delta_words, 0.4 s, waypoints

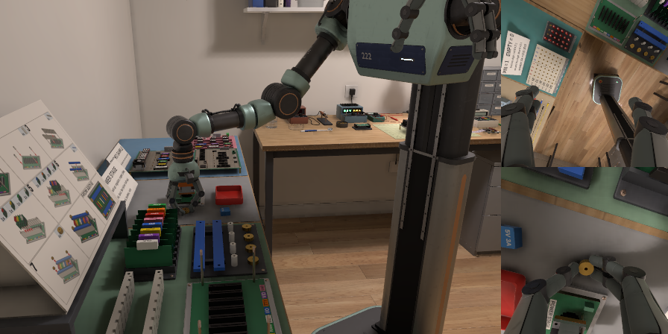R -190 509 1098, 0 100 0, -91 0 -42, 14, tips 0 -16 146, 12 15 146, -12 15 146. L 272 31 625, 0 100 0, -48 0 88, 126, tips 0 75 145, 12 -74 147, -12 -74 147. Base. Camera 526, 0 33 94, 100 0 0

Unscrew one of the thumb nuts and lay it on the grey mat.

R up 15 cw 11 open 13t500491500i500509500m500509500 L right 0 tipaway 0 B499499500
